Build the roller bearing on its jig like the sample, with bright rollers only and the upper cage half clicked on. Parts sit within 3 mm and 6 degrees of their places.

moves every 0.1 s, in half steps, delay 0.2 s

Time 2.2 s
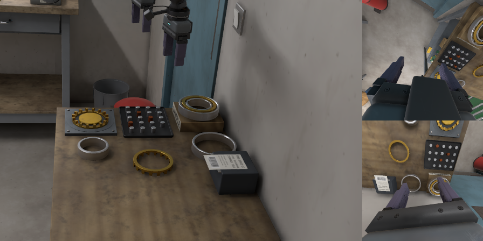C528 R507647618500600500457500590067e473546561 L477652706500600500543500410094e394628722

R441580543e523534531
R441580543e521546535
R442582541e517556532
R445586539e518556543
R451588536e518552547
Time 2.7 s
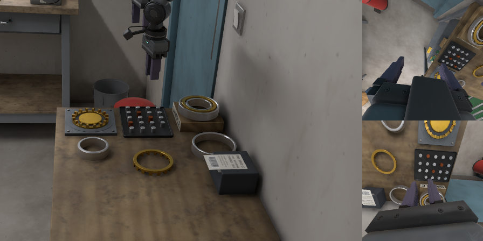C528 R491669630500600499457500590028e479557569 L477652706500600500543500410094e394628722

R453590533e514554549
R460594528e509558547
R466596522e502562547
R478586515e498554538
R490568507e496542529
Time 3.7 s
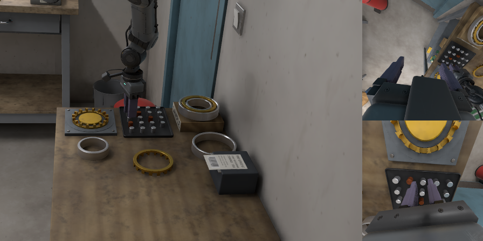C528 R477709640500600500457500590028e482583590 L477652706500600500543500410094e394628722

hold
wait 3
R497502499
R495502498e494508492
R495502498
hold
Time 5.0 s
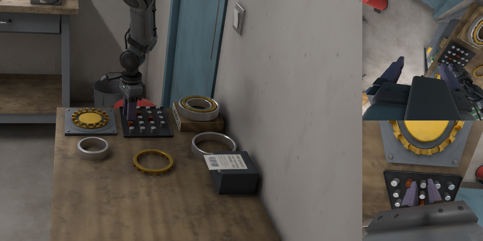C528 R476712640500600500457500590028e481586590 L477652706500600500543500410094e394628722

hold
hold
hold
hold
R500480500
R496460500
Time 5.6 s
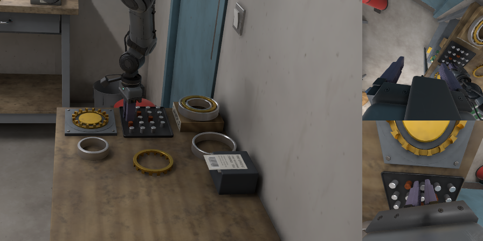C528 R476713640500600500457500590015e480587591 L477652707500600500543500410094e394628722

R475446503502496499500
R443444507500494500500e505476482
R414462509500494500500e502494499
R398484513500494500500e492522502
R391496511500492500500e485542505
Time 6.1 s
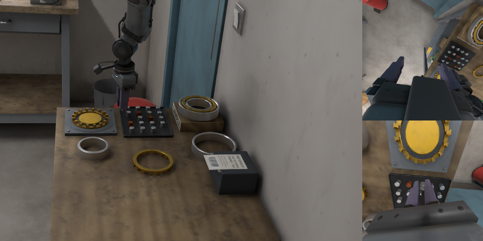C528 R467702641500600500454500589015e481582586 L477652706500600500543500410094e394628722

R392500511501492502500
R408502510501492502500
R429504509500494500500
R456510505500494500500
R479516503498494501500
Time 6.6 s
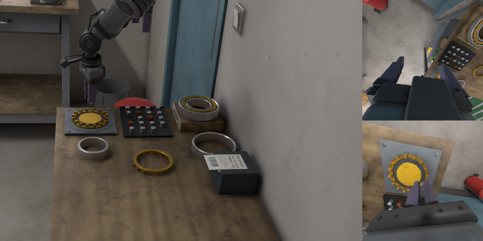C528 R440701644500600501448499586015e478591589 L477652706500600500543500410094e394628722

R494514501498496501500
R498510501
Re494504492
hold
hold
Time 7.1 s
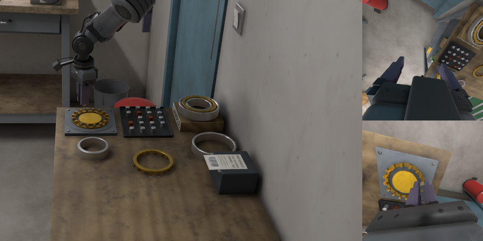C528 R435704644500600500445500584015e477595593 L477652706500600500543500410094e394628722

hold
hold
R499510498
R499522498
R499524498
R500520500
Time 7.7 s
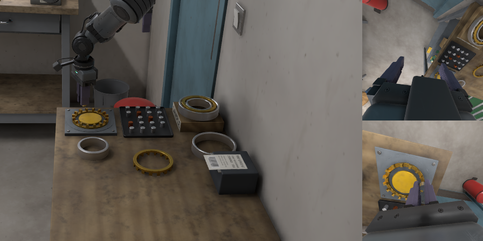C528 R436705644500600500446500584015e476596592 L477652706500600500543500410094e394628722

R500514500
R500510500
hold
hold
R500502500500500500513
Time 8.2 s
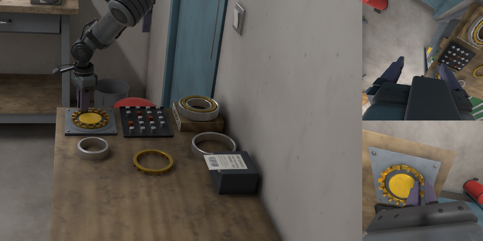C528 R435710644500600500445500584015e475598592 L477652707500600500543500410094e394628722

hold
hold
hold
hold
hold
R500480500
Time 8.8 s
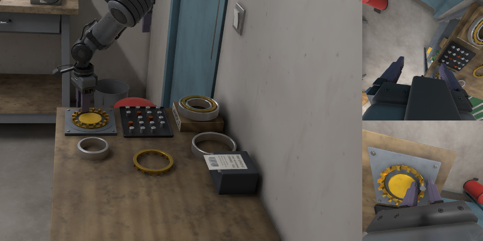C528 R435710644500600500445500584028e475598592 L477652707500600500543500410094e394628722

R507464501500498500500
R542470505500494500500e518470496
R575488509500492500500e521464497
R593498510500490500500e517468499
R591502510500490500500e513474500
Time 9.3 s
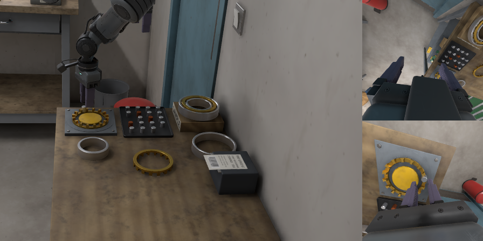C528 R441705645500600500443500582028e477595591 L477652706500600500543500410094e394628722

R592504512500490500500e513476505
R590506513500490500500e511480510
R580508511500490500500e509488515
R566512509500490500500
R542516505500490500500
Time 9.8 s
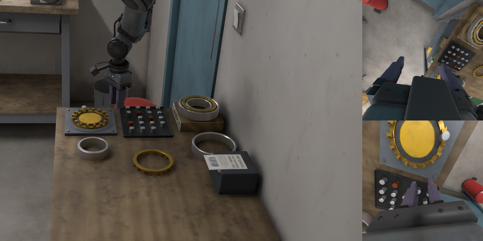C528 R467706648500600500435500576028e481587592 L477652706500600500543500410094e394628722

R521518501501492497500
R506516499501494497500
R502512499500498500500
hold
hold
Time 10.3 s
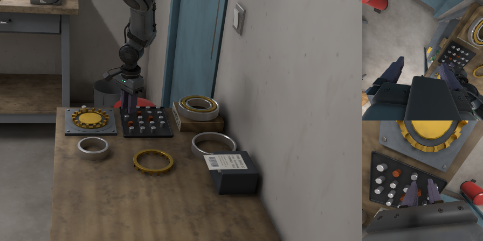C528 R475710648500600500430500571028e481588595 L477652706500600500543500410094e394628722

hold
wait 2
R497500488
R495498476
R494496468
R495496471
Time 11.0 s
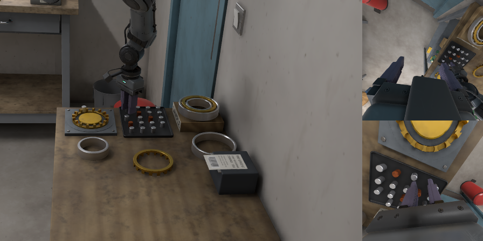C528 R474710648500600500430500572028e481588594 L477652707500600500543500410094e394628722

R495498480
R497498488
R499500494
hold
hold
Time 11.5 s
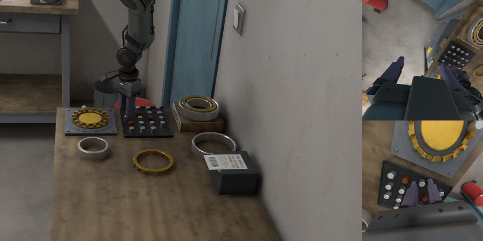C528 R473709641500600500430500572028e480586588 L477652706500600500543500410094e394628722

hold
hold
R502516499500500500485
R502530499e499512516
R500522500
hold
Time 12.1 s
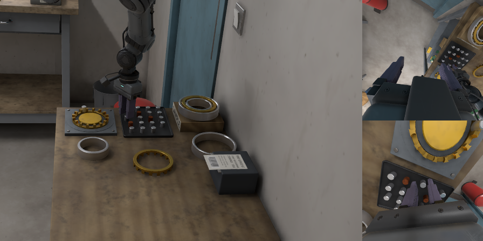C528 R473713641500600500430500572028e480588590 L477652706500600500543500410094e394628722

hold
hold
R500500500
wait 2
R500480500
R497460499
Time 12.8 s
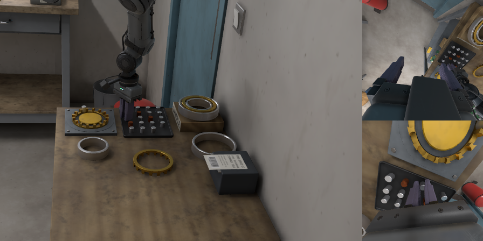C528 R473714641500600500430500572015e480588590 L477652707500600500543500410094e394628722

R482448500500496500500
R457448498500492500500
R436464499500492500500
R422482499498492501500e500504500
R415494498498490501500e500512509
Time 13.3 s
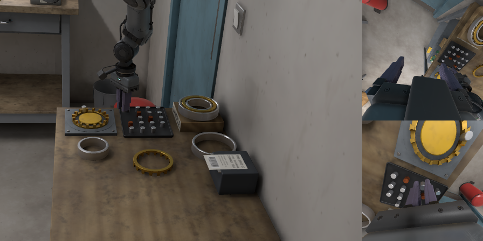C528 R469703641500600500428500569015e480583586 L477652706500600500543500410094e394628722

R418498499500490500500e496518511
R417500497500492500500e493524514
R418502499500492500500e492528515
R422504499500490500500e492528517
R435504497500490500500e492526517
